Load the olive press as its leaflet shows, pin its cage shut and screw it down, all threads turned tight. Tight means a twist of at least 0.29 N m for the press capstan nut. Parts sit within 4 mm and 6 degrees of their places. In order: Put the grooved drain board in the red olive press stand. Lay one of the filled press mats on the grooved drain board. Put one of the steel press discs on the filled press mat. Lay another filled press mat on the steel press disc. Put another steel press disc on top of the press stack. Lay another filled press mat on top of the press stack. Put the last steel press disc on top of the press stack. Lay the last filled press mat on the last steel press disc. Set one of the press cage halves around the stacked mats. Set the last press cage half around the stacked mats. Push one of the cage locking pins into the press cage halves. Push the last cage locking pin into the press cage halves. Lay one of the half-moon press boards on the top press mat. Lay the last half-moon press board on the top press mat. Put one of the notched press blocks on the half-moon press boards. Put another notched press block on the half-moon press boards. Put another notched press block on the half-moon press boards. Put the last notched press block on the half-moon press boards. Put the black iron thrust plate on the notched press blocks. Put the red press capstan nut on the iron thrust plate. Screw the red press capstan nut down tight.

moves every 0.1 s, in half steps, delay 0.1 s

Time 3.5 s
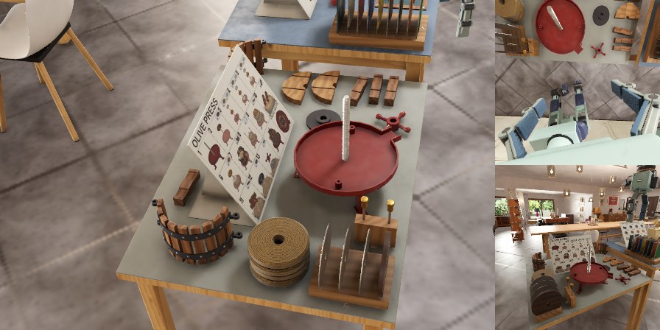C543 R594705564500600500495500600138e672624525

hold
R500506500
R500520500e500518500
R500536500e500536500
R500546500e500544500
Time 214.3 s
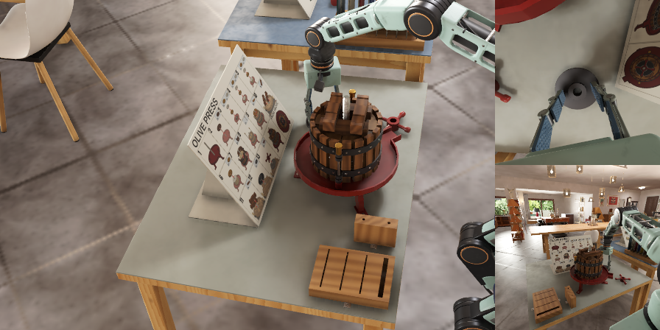C543 R525813616500600499400500492062e581700565

R500500500498502501460
R500500500498502501460
R500500500500500500460
R499500498500498500460
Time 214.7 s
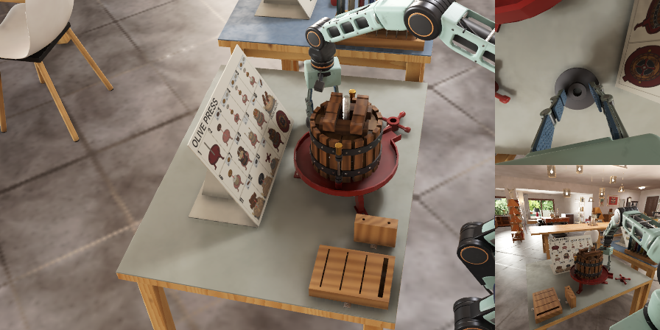C543 R525813616500600499400500492044e582700565

R500500500500500500490
R500500500500500500490
R500500500500500500490
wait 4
R500478500
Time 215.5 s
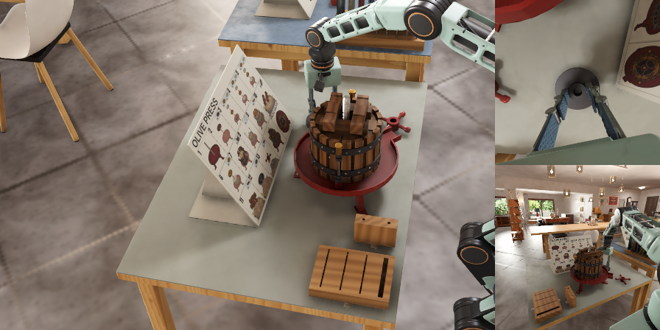C543 R525813616500600499400500492041e582700565

R499450498
R494412495501500502500e507448478
R491386484
R486376473
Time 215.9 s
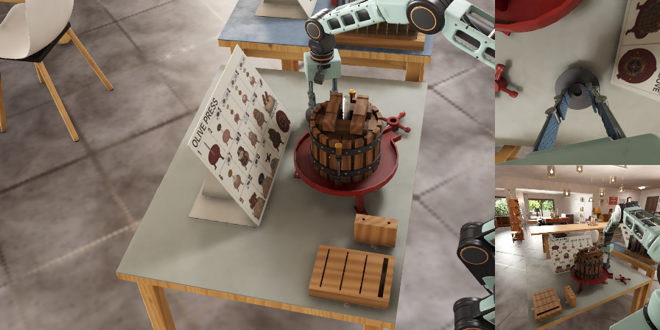C543 R524800615499600499400499492041e583690561

R483376465
R481380455
R482384447
R483388438
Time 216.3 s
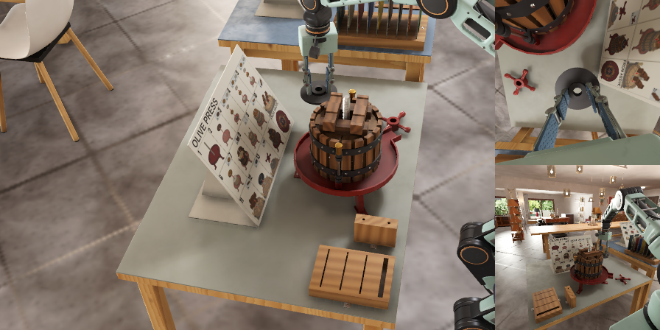C543 R520774607500600499400500492041e587677553

R487394433
R493398427
R498402421500502500500e522448445
R506410411e527446442
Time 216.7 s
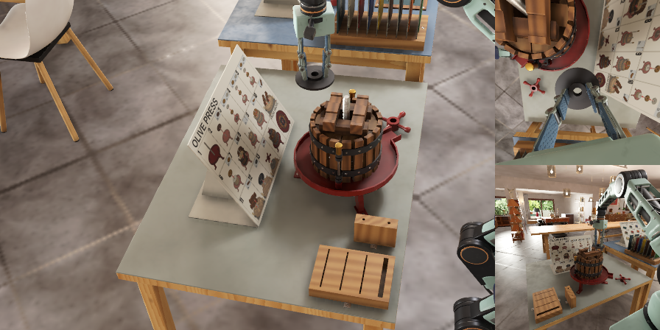C543 R518752592500600500400500492041e591665542

R513418403500504500500e537444442
R527432403499506498500e547442442
R539444399497506500500e557442443
R553468402497508500500
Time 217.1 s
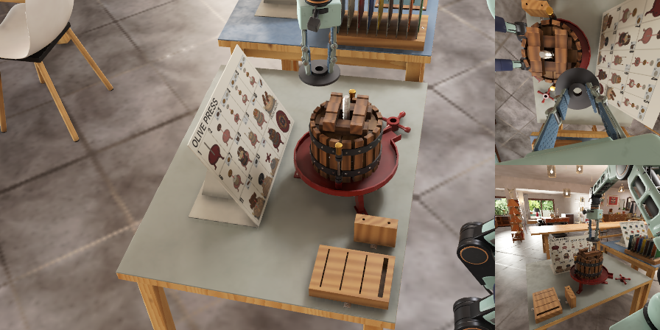C543 R522736571500600500400500495041e602652529

R560488411499508498500
R549506438499506498500
R532514463
R514512485
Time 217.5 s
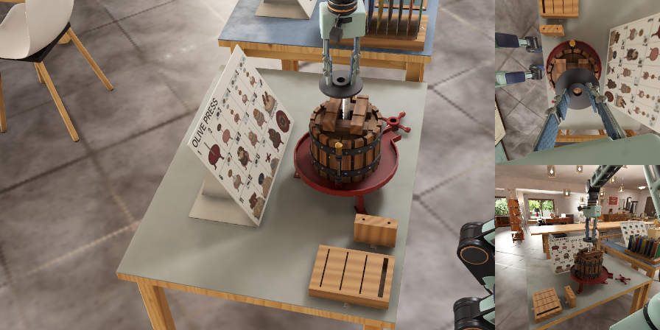C543 R533735555499600500400499500041e614644522

hold
hold
hold
hold
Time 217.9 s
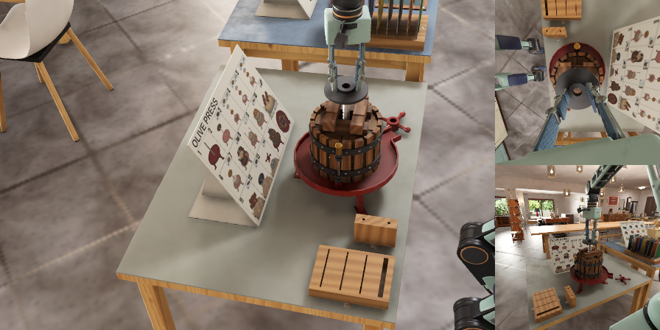C543 R534736554500600499400500500041e614644522

R503508500
R503518500
R503526500
R500530500
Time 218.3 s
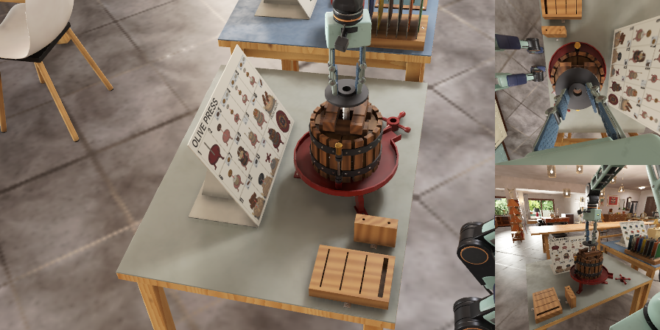C543 R535740554500600499400500500041e613645522

R500534500
R500536500
R500528500
R500518500
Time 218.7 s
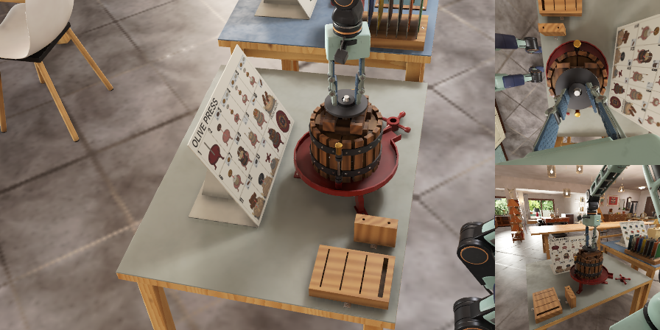C543 R534748554500600499400500500041e611646523

R500506500
hold
hold
R500500500498500501515
hold
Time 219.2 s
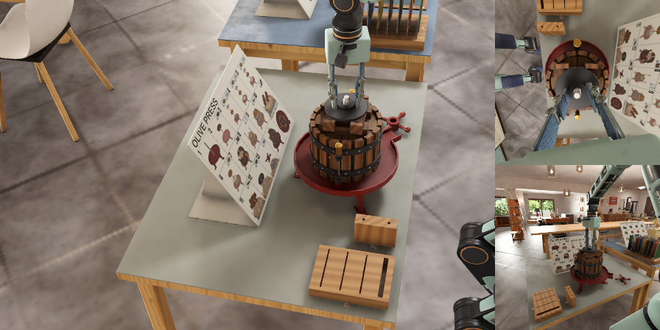C543 R534749554500600499400500500041e610646523

hold
hold
hold
hold
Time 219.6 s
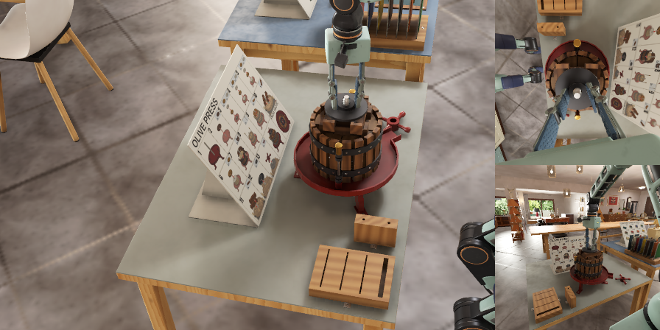C543 R534749554500600499400500500043e610646523

hold
hold
hold
hold
R500476500
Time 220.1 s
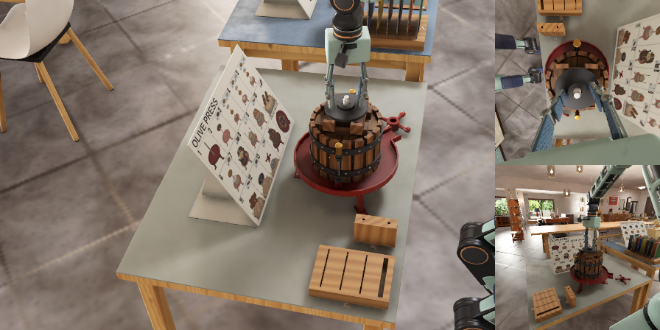C543 R534749554499600499400499500056e610646523

R501456502
R502450510
R503460525
R506480557502500499500
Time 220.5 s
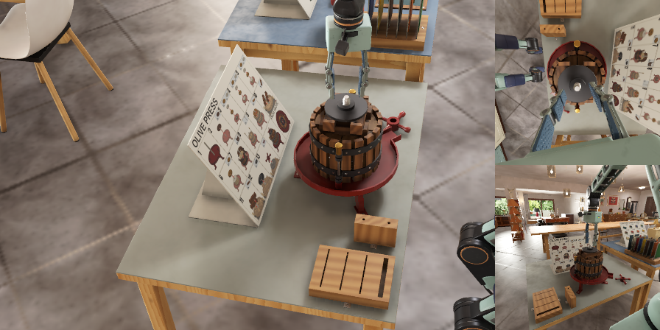C543 R535739556499600499400499500056e613645523

R514502586
R525528602500498500500
R536546604500498500500
R548562596502498499500
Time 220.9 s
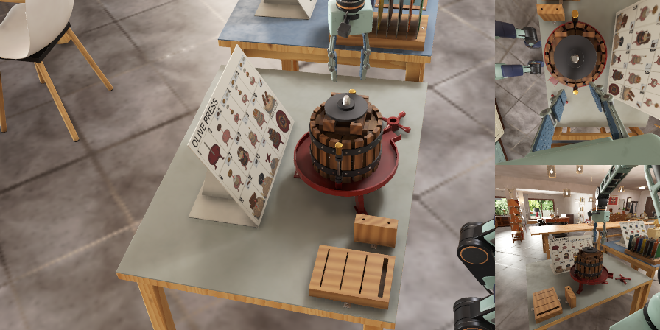C543 R540744577500600499400500499056e610648531

R555572586502498499500
R559580573e492514530
R562588564501498502500
R561592552
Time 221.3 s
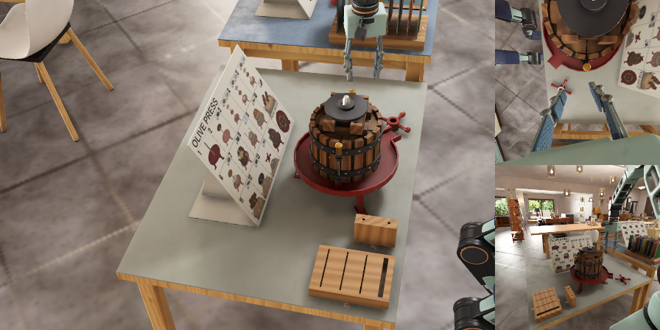C543 R552762593500600499400500498056e608651539

R565594547502498499500
R564598538
R562602532
R558600523503498500500
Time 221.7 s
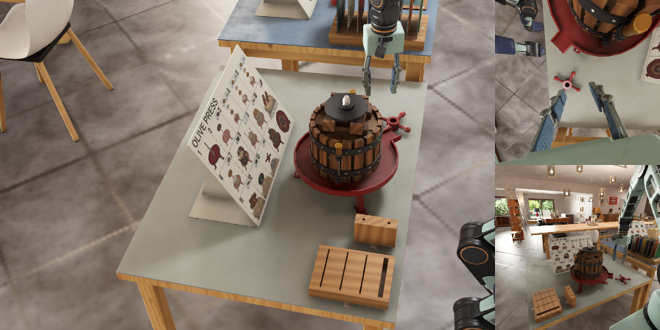C543 R566783602500600499400500497056e606656549

R550596516
R533576509e485530530
R518550505
R506524501
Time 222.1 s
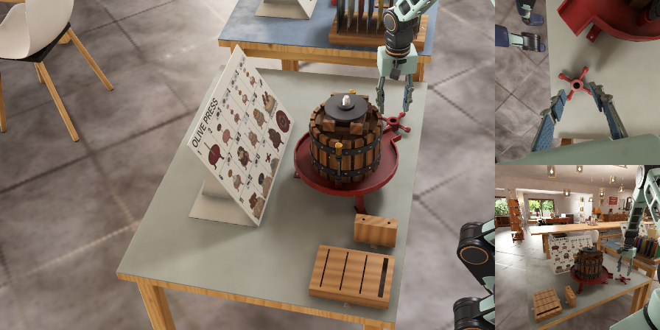C543 R574800605500600500400500496056e604663556

hold
hold
hold
hold
R500518500
